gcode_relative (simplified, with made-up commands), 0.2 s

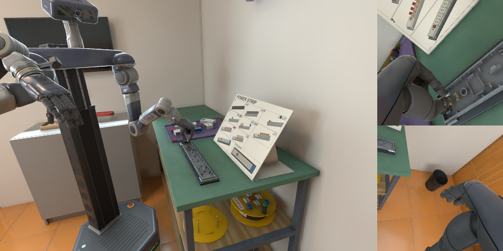R 322 -261 312, 0 0 -100, 98 17 0, 96, tips 15 -12 123, 21 106 124, 4 106 125, -13 107 122, -28 104 102. L 409 272 51, -15 14 -98, -70 -72 0, 0, tips 15 -38 124, 16 -54 125, 6 -45 63, -10 -43 56, -22 -42 51. Base. Camera 911 -516 454, -50 80 -33, 86 51 -6

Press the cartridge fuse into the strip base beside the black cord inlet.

T2 G91 G1 X-0.2 Y-1.1 Z-4.6 A0.1 B0.0 C0.3 S0.1
T2 M100 (index) -0.6 -3.0 1.0
